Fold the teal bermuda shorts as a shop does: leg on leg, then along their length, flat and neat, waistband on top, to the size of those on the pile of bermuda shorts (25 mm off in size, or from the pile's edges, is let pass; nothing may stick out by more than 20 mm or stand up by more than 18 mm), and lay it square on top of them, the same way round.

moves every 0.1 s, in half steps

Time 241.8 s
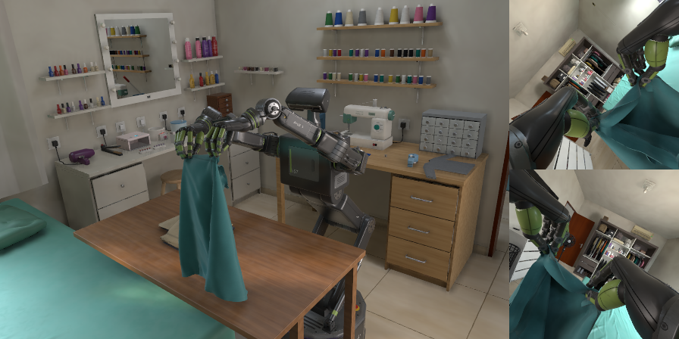C520 R444599558486575435459436435001t517536624i522551626m504554624r488544620l473549610e460610675 L465592538460582460581552527000t513457623i523448626m504441624r487451622l473449609e565605586

R479518486491500507500 L481518488491500507500
R489520493493498505500 L491518493493498507500
R500518502 L502516500498498504500
R509516509502500498500 L509516509502500498500e511502491
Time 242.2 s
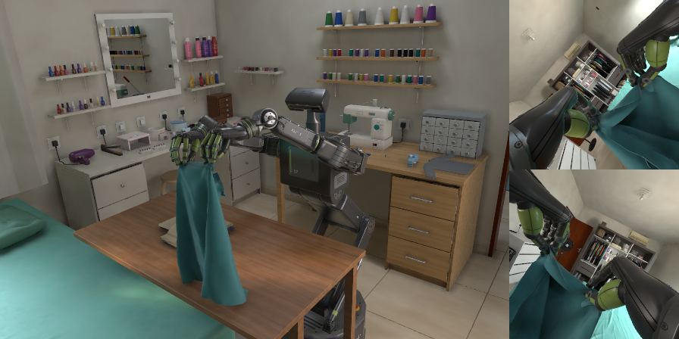C520 R440603555484572432462432437001t517536624i522551626m504554624r488544620l473549610e459614675 L462597535457579456579556525000t513457623i523448626m504441624r487451622l473449609e565609584

R516516518505500494500 L516518518505500494500
R524518524507500495500 L524516522505500494500
R529520529507500495500 L527518527507500495500
R531520531507500495500 L531520529507500495500
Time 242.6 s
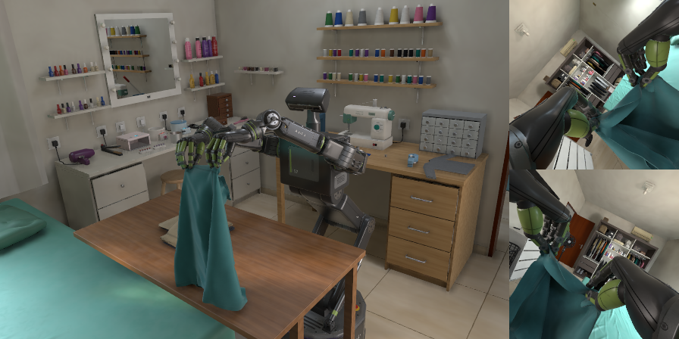C520 R445608560486575435459436435001t517536624i522551626m504554624r488544620l473549610e456614679 L466601539460582459581552527000t513457623i523448626m504441624r487451622l473449609e571609580

R535520534505500494500 L533520531507500495500
R537520534505500494500 L535520534507502495500
R535522534507500495500t502529488 L533522533505502492500
R533524531507500495500 L531522531505500492500
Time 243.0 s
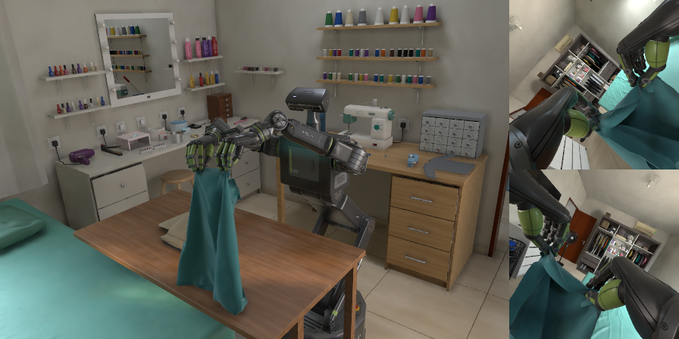C520 R452613567489578438457440432001t517536624i522551626m504554624r488544620l473549610e452615685 L473607546463585463583548529000t513457623i523448626m504441624r487451622l473449609e579611577

R531524529507500495500 L529524527507500495500
R529524527506500497500 L530524525506500497500
R530526525506500497500 L528526525504500496500
R527528527504500496500 L527528527504500496500e529506493
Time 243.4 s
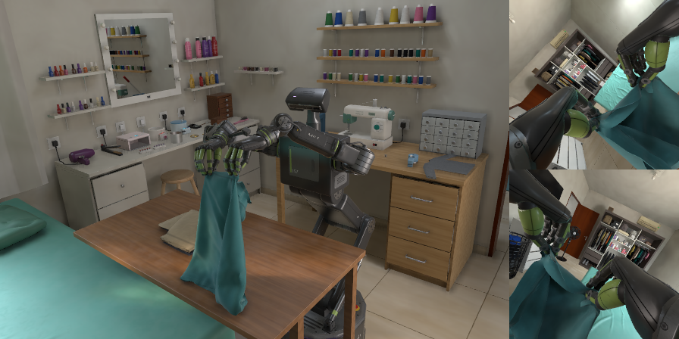C520 R458619572491581442455445430001t517536624i523552626m504554624r488544620l473549610e450616688 L479613551466588466584544531000t513457623i523448626m504441624r487451622l473449609e586614574

R527528527504500496500 L527530527504500496500
R527528527506500497500 L527528527504500496500
R529528527 L528528525504500496500
R529532527504500498500 L528530525506502497500
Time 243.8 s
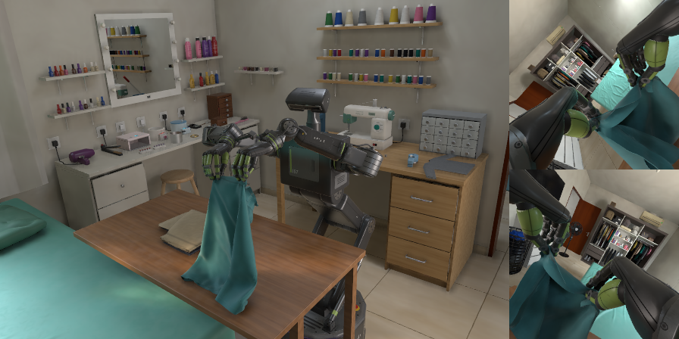C520 R464626578493583444453448428001t517536624i523552626m504554624r488544620l473549610e448618691 L485620556468590469585541533000t513457623i523448626m504441624r487451622l473449609e592616573

R528532525506500497500 L528532525506502497500
R528532525506500497500 L528534525504500496500
R529532527504500496500 L527534527504500496500
R529534527504498496500 L527536527504500496500
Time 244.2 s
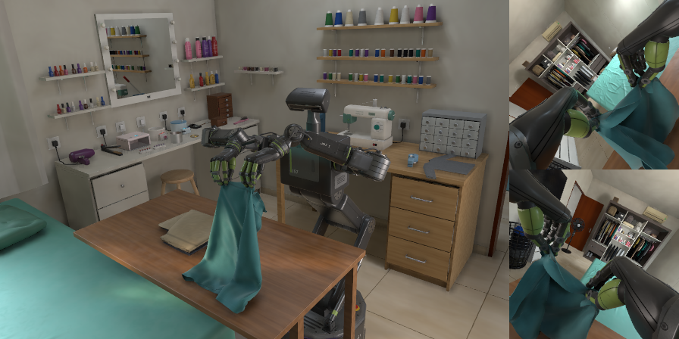C520 R469632582494585447452451427001t517536624i523552626m504554624r488544620l473549610e447620693 L490627561470591473586539534000t513457623i523448626m504441624r487451622l473449609e598619571

R529536527506498499500 L527538527504500498500
R527536527506500499500 L528538525504500498500
R528534525504500496500 L528536523506500497500
R526532525504500496500 L526534523e522510498
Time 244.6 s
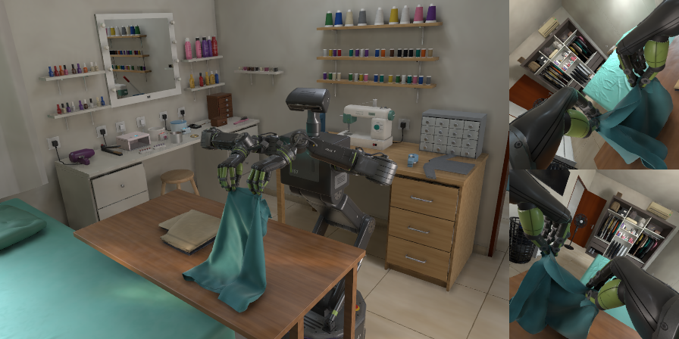C520 R476641589497587451452455425001t517536624i523552626m504554624r488544620l473549610e446622694 L497636567471593476587536535000t513457623i523448626m504441624r487451622l473449609e604623570

R522528522504500498500 L522530522504500496500e520504500
R518522518504500498500 L516524518
R513518513 L511516513
R509510509 L507510509
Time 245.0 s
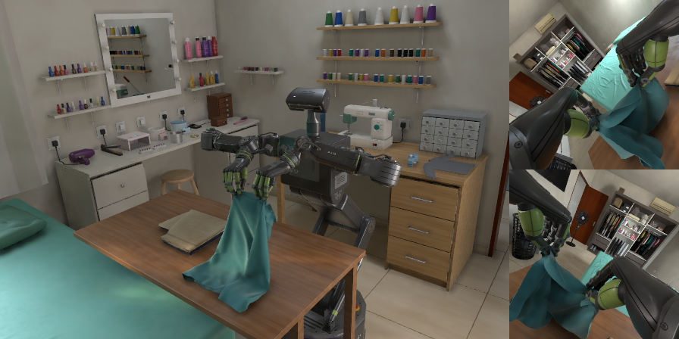C520 R480647592498588453451458424001t517536624i523552626m504554624r488544620l473549610e445624694 L500642570473594478587534536000t513457623i523448626m504441624r487451622l473449609e607625570

L506504505502500498500
hold
hold
hold
hold
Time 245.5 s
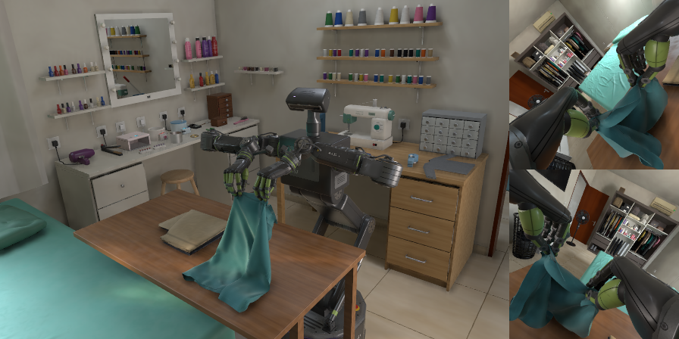C520 R480648593498588453451458423001t517536624i523552626m504554624r488544620l473549610e445624694 L501643570473594479587533536000t513457623i523448626m504441624r487451622l473449609e608625570

hold
L498496504
hold
hold
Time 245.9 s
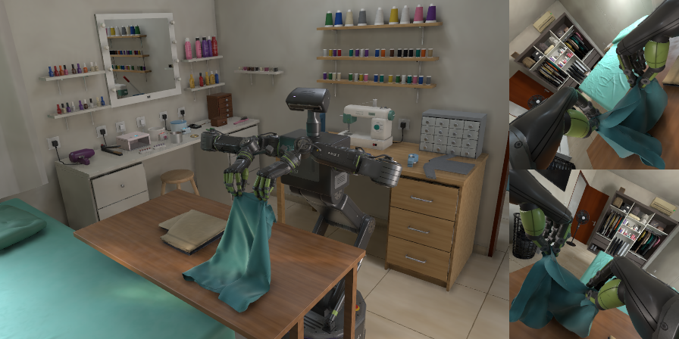C520 R480648592498588453451458423001t517536624i523552626m504554624r488544620l473549610e445624694 L501643571473594479587533536000t513457623i523448626m504441624r487451622l473449609e607625570

L502498502
hold
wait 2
R500504502 L500504502
R500512502502500500500 L500512502
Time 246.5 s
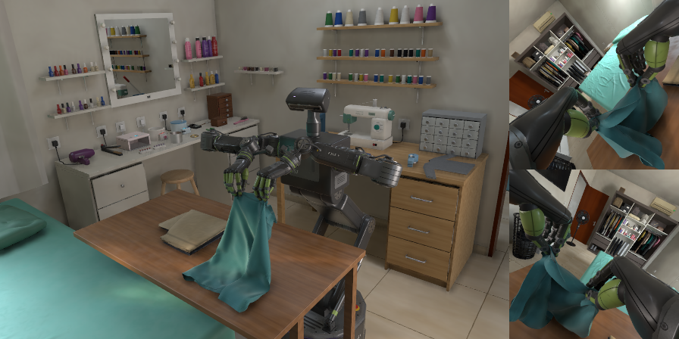C520 R480648592498588453451458423001t517536624i523552626m504554624r488544620l473549610e445624694 L501643571473594479587533536000t513457623i523448626m504441624r487451622l473449609e608625570

R500522502 L500522502502500500500
R500530502504500500500 L500532502504500500500
R498542502504500500500 L498544502506500501500
R496548502506500499500 L496552502506500501500
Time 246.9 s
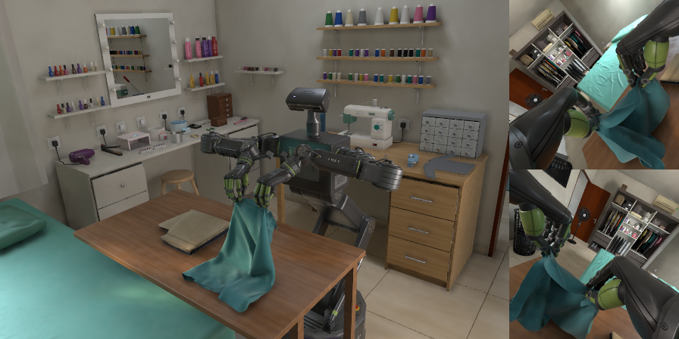C520 R480655592498590456451460422001t517536624i523552626m504554624r488544620l473549610e445627693 L501651571473595482587532537000t513457623i523448626m504441624r487451622l473449609e608629570

R492554501506498499500 L494558499506500499500
R490554501506498501500 L490560499506498499500
R490554503506500501500 L490558499506498501500
R488552501506500501500 L488556501506500501500e494524497
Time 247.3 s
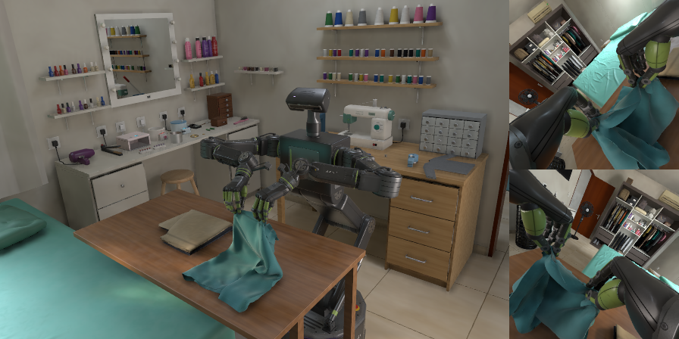C520 R478667592498592460452464420001t517536624i523552626m504554624r488544620l473549610e444633693 L499664570474595486587530539000t513457623i523449626m504441624r487451622l473449609e608635569

R486550501506500501500 L488556499506500501500e494522497
R486548499506500501500 L486554499506500501500e486524499
R482546496506500501500 L482552496506500501500e484524498
R476550496508500499500 L477554494506500501500e480522498
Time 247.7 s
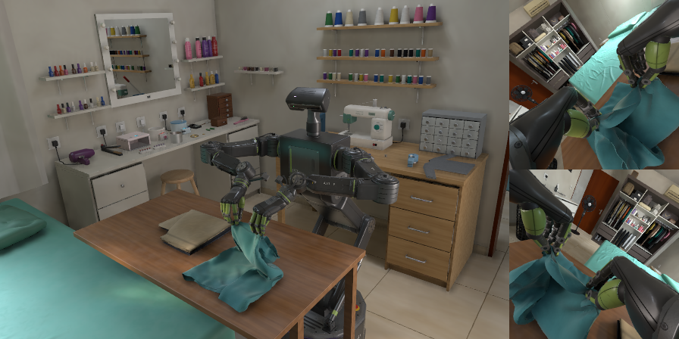C520 R475679592498593465452468418001t517536624i523552626m504554624r488544620l473549610e444638693 L496676570473596491587528540000t513457623i523449626m504441624r487451622l473449609e606640568

R472542495506500501500 L473550493506500501500e476522500
R468544495506500501500 L471550493506498501500
R467540493506500501500 L467544491506498501500
R467538493506500501500 L467542491506500501500
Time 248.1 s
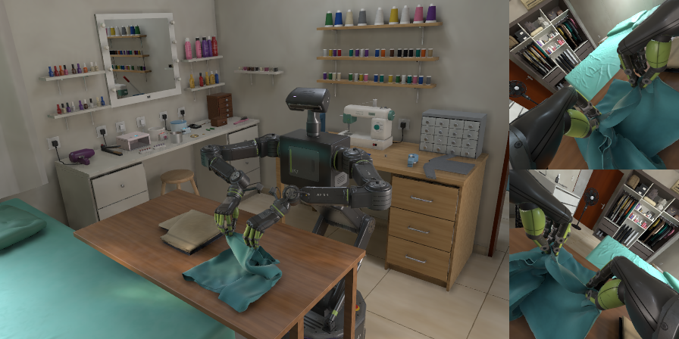C520 R468688590498595469452472417001t517536624i523551626m504554624r488544620l473549610e444642693 L489687568473596496587526542000t513457623i523449626m504441624r487451622l473449609e600645568

R471530493506500501500 L471534491504500500500
R477522494504500500500 L477526494504500502500
R484512496502500500500 L484516496
R490508499 L490510499
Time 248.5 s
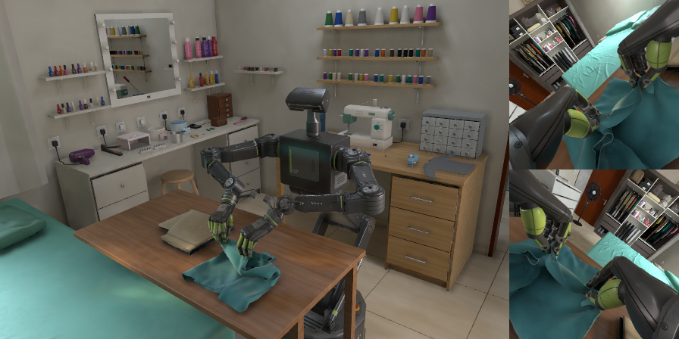C520 R463694588498596472452475416001t517536624i523551626m504554624r488544620l473549610e444643692 L484694566472596499587525543000t513457623i523449626m504441624r487451622l473449609e595648569

L496504500500500500500
hold
R500498500
L500496502
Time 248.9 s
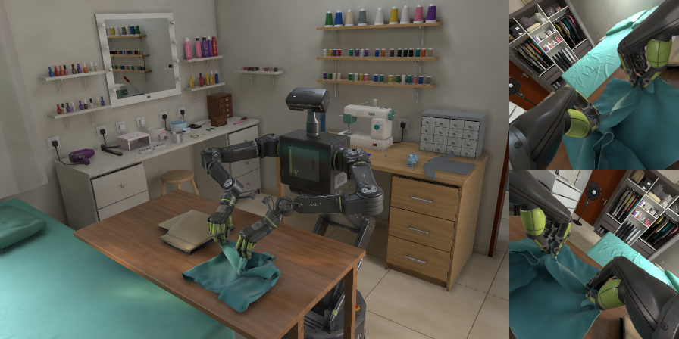C520 R462695588498596472452475416001t517536624i523551626m504554624r488544620l473549610e444644692 L483695566473596499587525543000t513457623i523449626m504441624r487451622l473449609e594649569

hold
hold
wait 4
Lt505479490i496516493m500502499r500498500l499498500
Lt504497497i498500498m500495500r500490501l499492501
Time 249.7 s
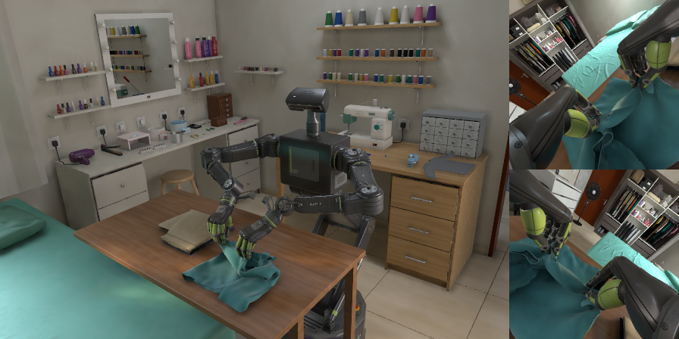C520 R462695588498596472452475416001t517536624i523551626m504554624r488544620l473549610e444644692 L483694566472596499587525543000t513457623i524449626m504441624r487451622l473448609e594649569

Lt503517501i499484500m500487501r499479501l498479501
Lt502525501i499476500m500485501r500477501l500480500
Lt503527502i498477499r501485499l501487499
Lt500513501i498488499m500495501r501492499l501491499
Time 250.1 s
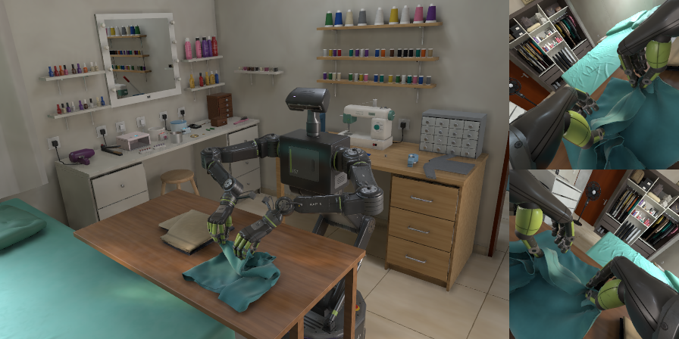C520 R462695588498596472452475416001t517536624i523551626m504554624r488544620l473549610e444644692 L483695566473596499587525543041t515481624i522425625m504425625r487427622l472427610e594649569

Li498497499
Lt500499500
Lt500499500
L502496502
Ll501500500
L500494502
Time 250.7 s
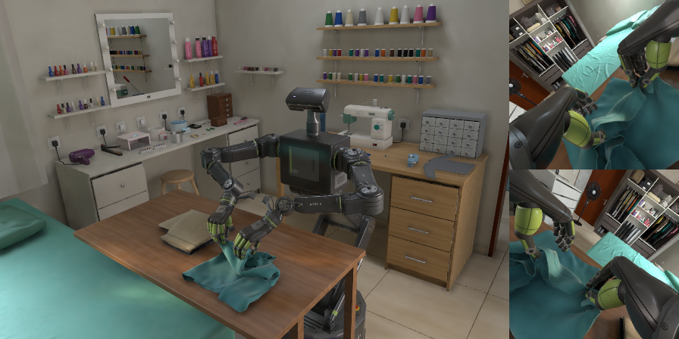C520 R462695588498596472452475416001t517536624i523551626m504554624r488544620l473549610e444644692 L483694566473596499587525543043t515482624i521424625m504425626r487425622l472422609e594649569

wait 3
L502498502
hold
L504500502
hold
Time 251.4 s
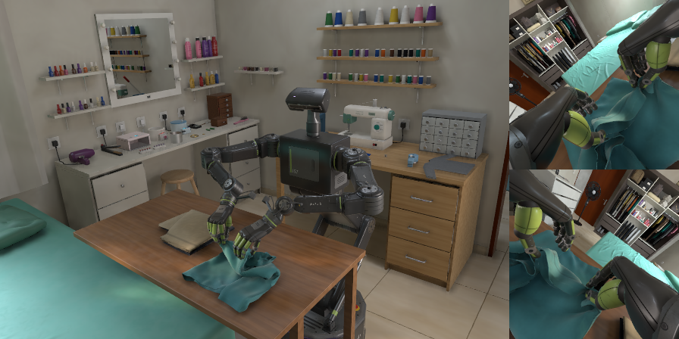C520 R462695588498596472452475416001t517536624i523551626m504554624r488544620l473549610e444644692 L483694566473596499587525543043t515482624i521424625m504425626r487425622l473423609e594649569

hold
hold
L500492500
L500488500
L500482500
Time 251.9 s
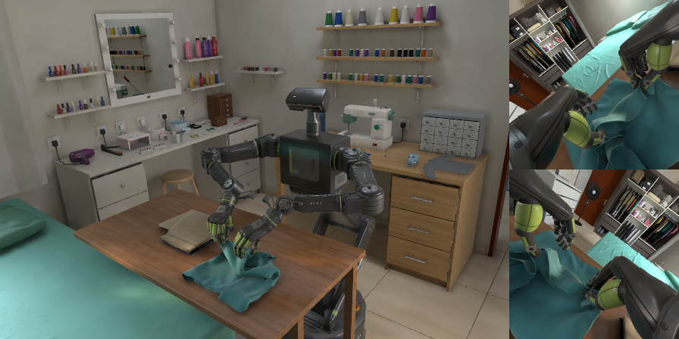C520 R462695588498596472452475416001t517536624i523551626m504554624r488544620l473549610e444644692 L483693565472596499587525543043t515482624i521424625m504425626r487425622l473423609e594648569

L502476500
L504470496
L509466495500498500500
L513468495502490498500
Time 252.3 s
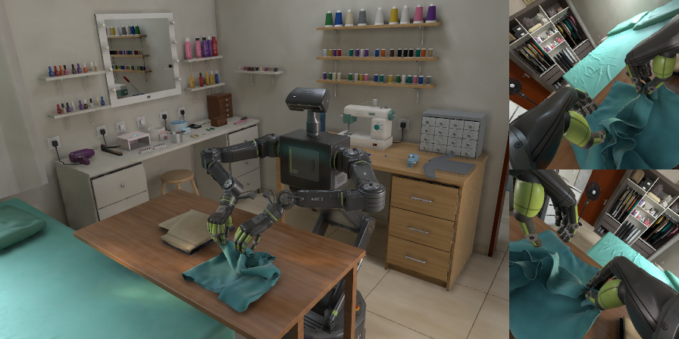C520 R462695588498596472452475416001t517536624i523551626m504554624r488544620l473549610e444644692 L484687564473596499586525544043t515482624i521424625m504425626r487425622l473423609e595646569

L516470498504482496500e504476498
L526470499507474493500e506474499
L536472502509468491500
L544476506509464491500
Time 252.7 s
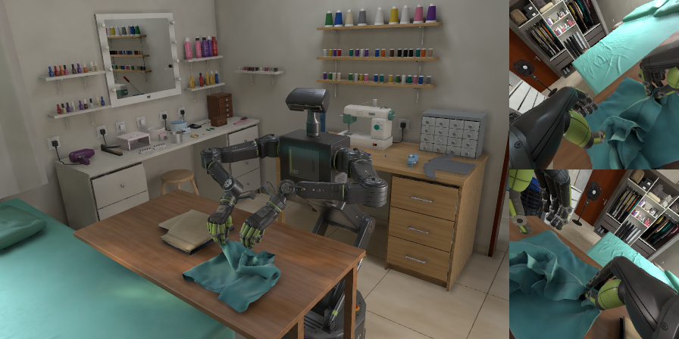C520 R462695588498596472452475416001t517536624i523551626m504554624r488544620l473549610e444644692 L490682564478597499576518562043t515482624i521424625m504425626r487425622l473423609e597641568

L547480509509464493500
L545486511509466493500
L541492510509466491500
L537498512507468489500
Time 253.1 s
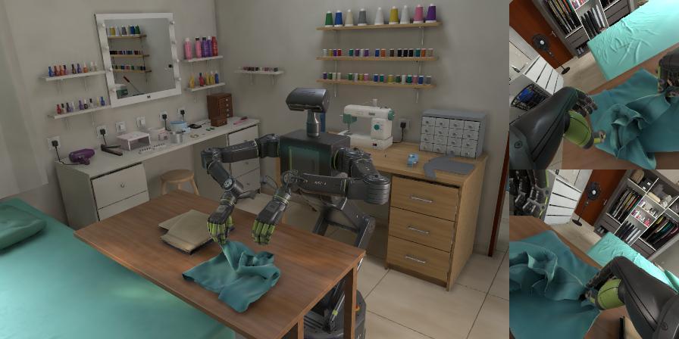C520 R462695588498596472452475416001t517536624i523551626m504554624r488544620l473549610e444644692 L500679565483599500558510581043t515482624i521424625m504425626r487425622l473423609e599639568

L533502515507470491500
L530506517507470491500
L528508517505472490500
L523510514505478492500
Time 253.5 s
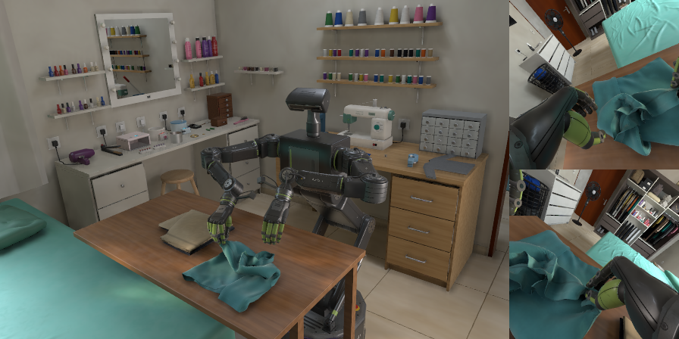C520 R462695588498596472452475416001t517536624i523551626m504554624r488544620l473549610e444644692 L506681568489599501540503592043t515482624i521424625m504425626r487425622l473423609e596638568

L517510512503482494500
L513508509503488494500
L509504507502492496500
hold
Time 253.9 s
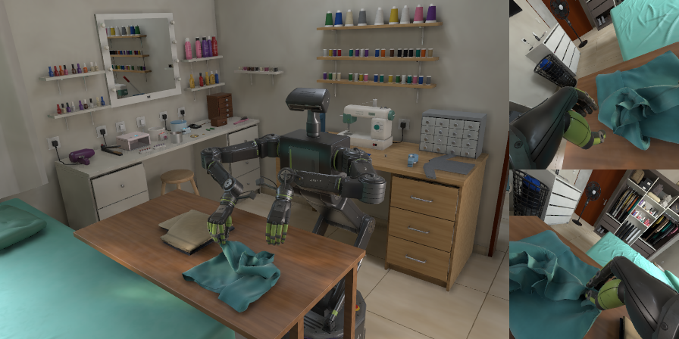C520 R462695588498596472452475416001t517536624i523551626m504554624r488544620l473549610e444644692 L509683570492600503532500595043t515482624i521424625m504425626r487425622l473423609e595638568

L502500502
hold
hold
L500498504500498500500
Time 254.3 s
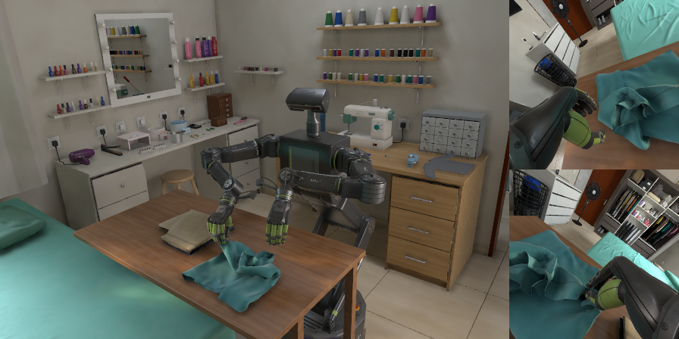C520 R462695588498596472452475416001t517536624i523551626m504554624r488544620l473549610e444644692 L509683570492600503532500595043t515482624i521424625m504425626r487425622l473423609e595639568

R502498504500498498500 L500500504500494500500
R500498504498498496500 L500502504500490500500e490492501
R500496502496498496500 L497504506500488500500e482496502
R500498502497498494500 L497506508500484500500
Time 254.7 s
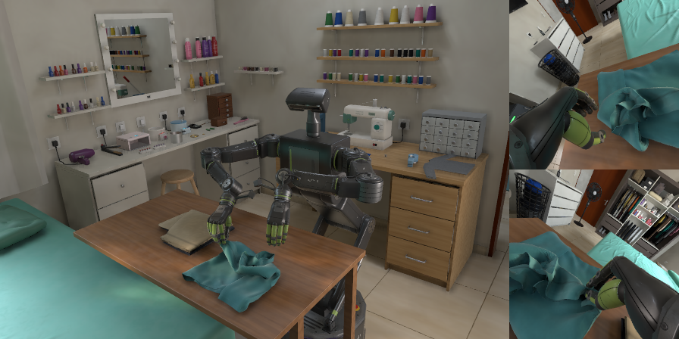C520 R462694588501596471453475416001t517536624i523551626m504554624r488544620l473549610e443644693 L508684571491600502524500597043t515482624i521424625m504425626r487425622l473423609e593638569

R498496502495496491500 L497510508500480500500
R498498504495496491500 L497514508500476500500
R498496504495496491500 L497514508498476500500
R500498502495496491500 L497514508498476500500
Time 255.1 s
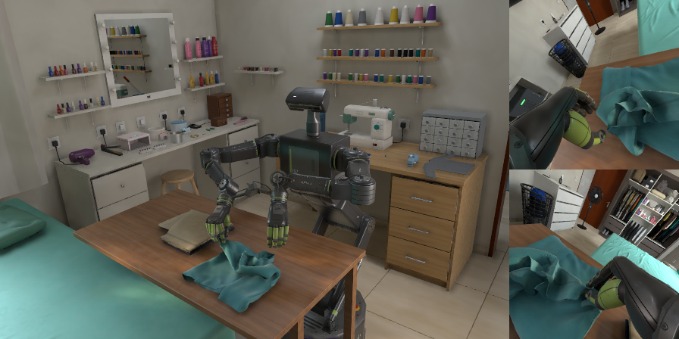C520 R462694588508594468453475415001t517536624i523551626m504554624r488544620l473549610e443645696 L508687572491600500508500600043t515482624i521424625m504425626r487425622l473423609e587640569

R500498502495496491500 L497516506500476500500
R500500504495496489500 L497518508500474500500e469506505
R500498502495496489500 L497518508500474498500e469498505
R498498502495496491500e500502502 L497518508500476498500e469488507
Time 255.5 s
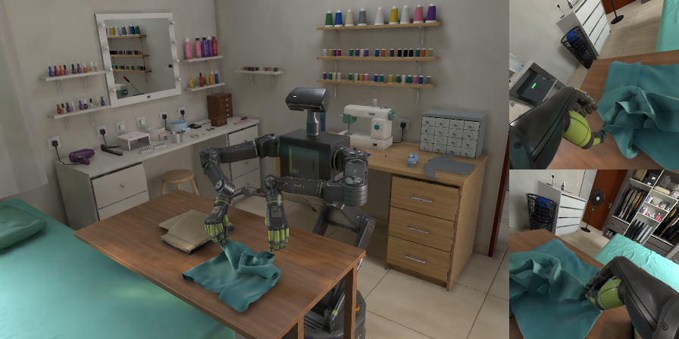C520 R462694588516592465454476415001t517536624i523551626m504554624r488544620l473549610e442646698 L507692573492600499489500599043t515482624i521424625m504425626r487425622l473423609e581641571

R500498502495496491500 L497518508500478500500e471484509
R500498504497496494500 L499520506500480500500e475490508
R502498502498498496500 L499522506500484500500e481498506
R502496500498500498500 L499522506500490500500e485506505
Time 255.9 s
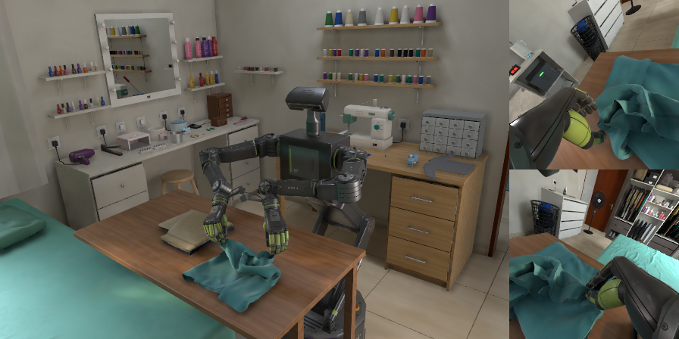C520 R462695588520591463455476414001t517536624i523551626m504554624r488544620l473549610e441646700 L506697574492600498476500597043t515482624i521424625m504425626r487425622l473423609e575638572

L499526506500494500500e490516503
L499524506500494500500e490514503
L500526504500494500500
L500522504
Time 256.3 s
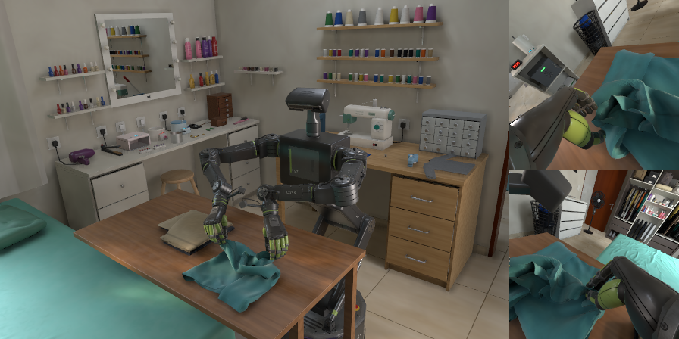C520 R462695588521591463454476414001t517536624i523551626m504554624r488544620l473549610e441647700 L506702575492600498471500596043t515482624i521424625m504425626r487425622l473423609e573642573

L502518504500498500500
L502510502
L502506502500498500500
hold
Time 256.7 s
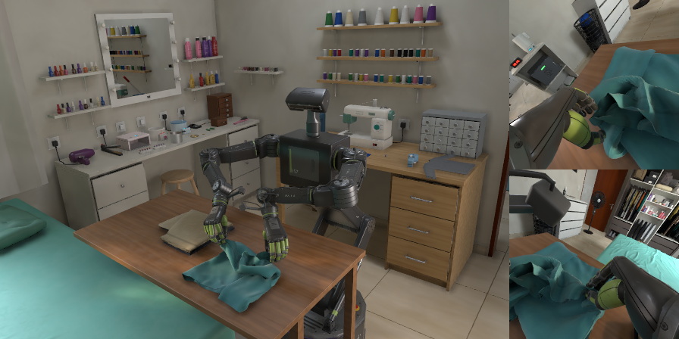C520 R462695588521591463454476414001t517536624i523551626m504554624r488544620l473549610e441647700 L506705575492600498470500595043t515482624i521424625m504425626r487425622l473423609e572643573

L502500502
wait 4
R502498500
R504498500
hold
hold
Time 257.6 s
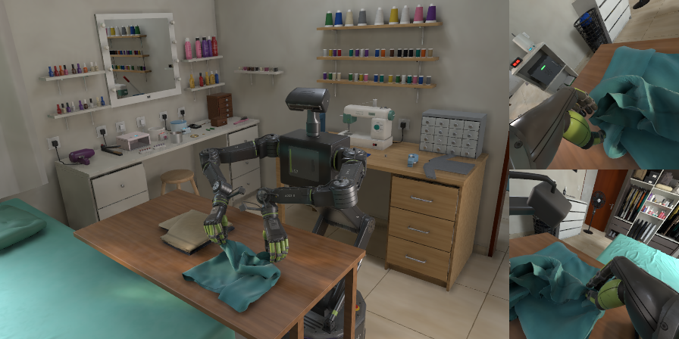C520 R462695588521591463454476414001t517536624i523551626m504554624r488544620l473549610e441647700 L506705575492600498470500595043t515482624i521424625m504425626r487425622l473423609e572644573

hold
Lt500495500i500504501m500506500r500505500l500503500
hold
Lt500495500i500504500m500506500r500505500l500504500
Lt500496500i500507500m500506500r500505500l500504500
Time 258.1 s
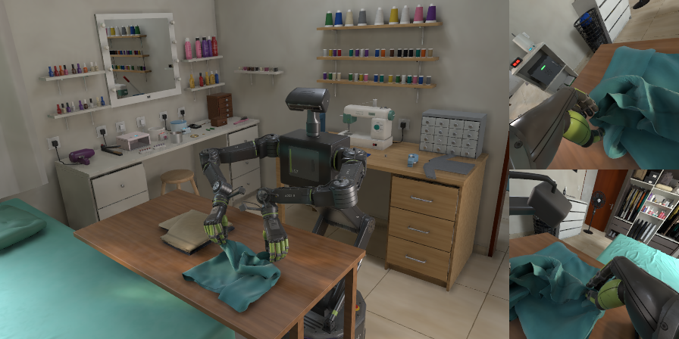C520 R462695588521591463454476414001t517536624i523551626m504554624r488544620l473549610e441647700 L506705575492600498470500595032t515477624i521428626m504431626r487430622l473426609e572644573

Lt500496500m500506500r500505500l500504500
Lt500496500i500506500m500506500r500505500l500504500
Lt500496500i500506500m500506500r500506500l500505500
Lt500495500i500506500m500506500r500505500l500505500
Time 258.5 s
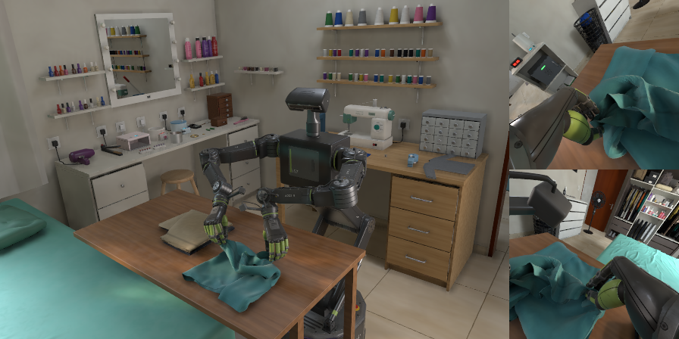C520 R462695588521591463454476414001t517536624i523551626m504554624r488544620l473549610e441647700 L506705575492600498470500595020t516472625i521436626m504439626r487437622l473432610e572644573

Lt499495500i500506500m500506500r500506500l500505500
Lt499495500i500507500m500506500r500506500l500506500
Lt500495500i500507500m500506500r500506500l500506500
Lt500495500i500507500m500506500r500506500l500506500
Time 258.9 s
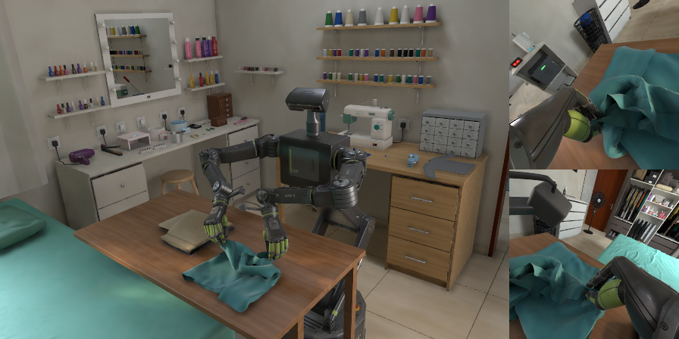C520 R462695588521591463454476414001t517536624i523551626m504554624r488544620l473549610e441647700 L506705575492600498470500595007t515467625i521444626m504446626r487444622l472439610e572644573

Lt500494500i500507499m500506499r500506500l500506500
Lt500494499i500508498m500507499r500506500l500506500
Lt500494499i500507498r500506500l500506500
Lt500493500l500506500
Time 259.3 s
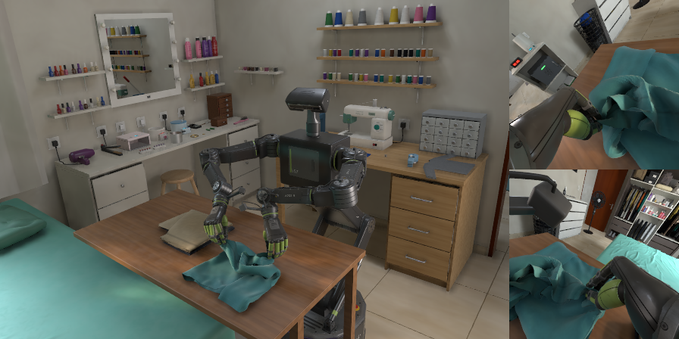C520 R462695588521591463454476414001t517536624i523551626m504554624r488544620l473549610e441647700 L506705575492600498470500595000t515465625i521449626m503451626r487451622l472446610e572644573

Lt501490497r500503499l500506499
Lt502479492i499510496m501506496
Lt504468486i498516493m502510495
Lt504467485i498517492m502510495
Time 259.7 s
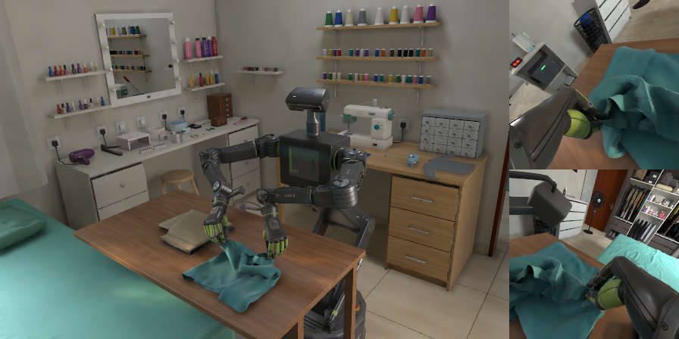C520 R462695588521591463454476414001t517536624i523551626m504554624r488544620l473549610e441647700 L506705575492600498470500595000t515463625i523450625m505451626r487453621l472451609e572644573

hold
hold
L500500500
hold
